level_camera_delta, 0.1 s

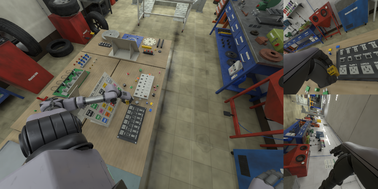R 507 494 -139, 95 30 -3, 19 -52 84, 96, tips 15 -12 123, 26 105 124, 5 106 125, -16 106 122, -40 102 103. L -132 787 358, -6 100 -4, -98 -7 -20, 22, tips 15 -28 124, 22 -65 126, 5 -65 125, -12 -43 55, -28 -41 51. Base. Camera 1763, 0 87 49, 100 0 0

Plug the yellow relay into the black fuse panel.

R500500500r500500500 L504505478500519497485t503472490i499515495m500512496r500500500l500500500
